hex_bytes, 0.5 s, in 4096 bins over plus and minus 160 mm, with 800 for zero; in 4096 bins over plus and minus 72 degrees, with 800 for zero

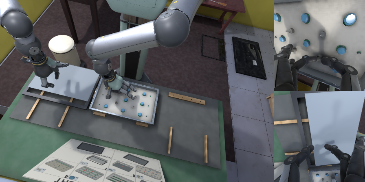R -327 662 387, 0 100 0, 21 0 98, 28, tips 0 -24 145, 23 101 131, 0 22 147, -23 101 131. L -14 739 380, 31 95 -2, -93 30 21, 8, tips 0 13 127, 23 -78 145, 0 -12 132, -23 -79 145. Base. Camera 1608, 9 88 47, 99 -11 0

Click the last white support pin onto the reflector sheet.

800800800800800800C6A8008008008008008008008008008008008008098167F47FC7FE800FFF800800800800800800800800800800800800800800800
